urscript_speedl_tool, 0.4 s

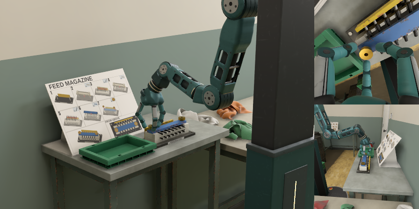R -23 625 1948, 0 100 1, 95 0 -31, 45, tips 0 -32 152, 26 15 152, -26 15 152. Base. Camera 707, 0 27 96, 100 0 0

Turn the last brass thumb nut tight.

speedl(in_tool([0.025, 0.039, 0.002, 0.00, 0.00, 0.00]), a=5)
rq_move(177)
set_thumb([0.000, 0.000, 0.000])
set_index([0.000, 0.000, 0.000])
set_middle([0.000, 0.000, 0.000])
set_base([0.000, 0.000, 0.000])
